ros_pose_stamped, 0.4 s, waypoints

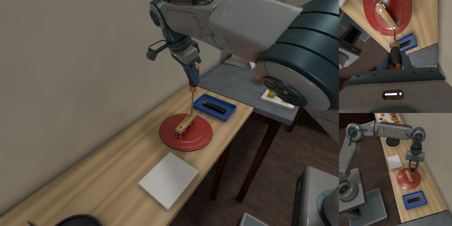R 579 -98 220, -21 -33 -92, 84 -55 0, 33. Base. Camera 340 392 507, 44 -64 -63, -83 -55 -2
pose: {position: {x: 0.5792, y: -0.0978, z: 0.2201}, orientation: {x: 0.862, y: 0.466, z: -0.176, w: 0.095}}
gripper: {position: 0.0325}
base: {forward: 0.0000, left: 0.0000, turn_left: 0.000}

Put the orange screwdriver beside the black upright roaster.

pose: {position: {x: 0.5793, y: -0.0977, z: 0.2220}, orientation: {x: 0.859, y: 0.470, z: -0.176, w: 0.096}}
gripper: {position: 0.0000}
